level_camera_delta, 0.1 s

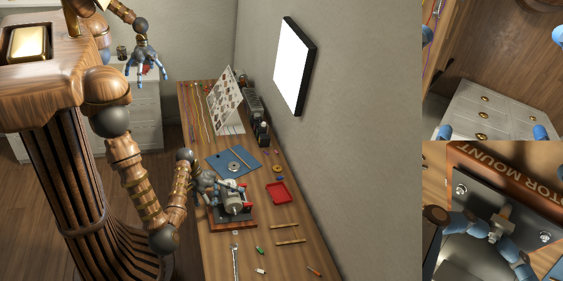R 59 1251 1059, 53 84 -12, 22 1 98, 16, tips 0 -19 165, 115 0 177, 5 17 161, -135 7 166. L -339 951 1685, 0 100 0, -16 0 -99, 195, tips 0 110 179, 110 0 179, 0 -110 179, -110 0 179. Base. Camera 2166, 2 64 77, 100 -2 0

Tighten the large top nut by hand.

R499502501500500500513t500494497i517500491m496507501r497495498 L500500500 B500500500
